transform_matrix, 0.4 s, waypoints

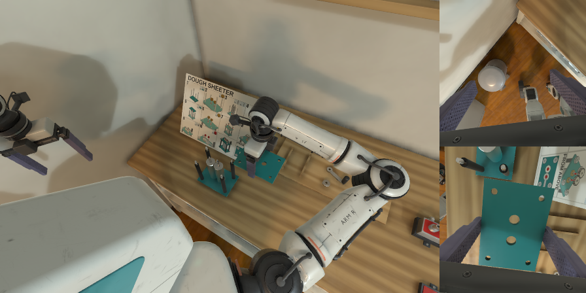R 382 -360 202, 0 -1 -100, 64 -77 1, 104. L 509 222 348, 0 0 -100, 0 -100 0, 128. Base. Camera 44 -180 890, 54 -8 -84, -30 -95 -10
right matrix: 0.770 0.639 0.001 0.382 0.639 -0.770 -0.007 -0.360 -0.004 0.006 -1.000 0.202; gripper: 0.104
left matrix: 1.000 0.001 -0.001 0.509 0.001 -1.000 0.000 0.222 -0.001 0.000 -1.000 0.348; gripper: 0.128
base: 0.000 0.000 0.000

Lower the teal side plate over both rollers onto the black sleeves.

right matrix: 0.764 0.646 0.004 0.435 0.646 -0.764 -0.002 -0.231 0.002 0.004 -1.000 0.223; gripper: 0.094
left matrix: 1.000 0.000 0.000 0.509 0.000 -1.000 -0.001 0.222 0.000 0.001 -1.000 0.348
